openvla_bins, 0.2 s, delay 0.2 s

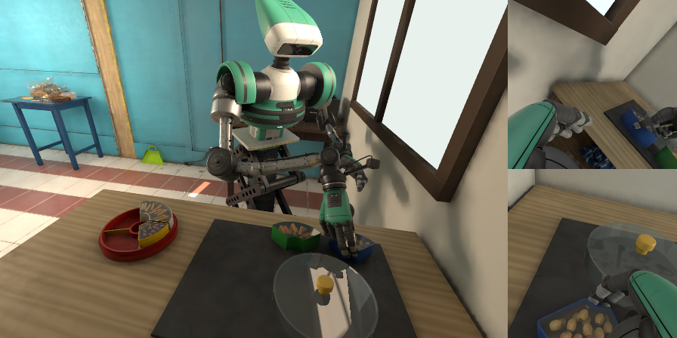R 247 188 590, 35 90 26, -40 39 -83, 56, tips 15 11 125, 24 82 125, 6 82 125, -10 40 64, -21 39 58. L 327 32 848, -67 52 -52, -72 -32 61, 96, tips 15 12 123, 21 -106 124, 4 -106 125, -13 -107 122, -28 -104 102. Base. Camera 467, 3 -90 -44

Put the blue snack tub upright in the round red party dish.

128 126 127 128 128 128 108 128 128 128 128 128 128 128 128 128 128 128 126 128 128 127 128 128 128 128 128 128 255 128 128 128 128 128 128 128 128 128 128 128 128 128 128 128 128 128 128
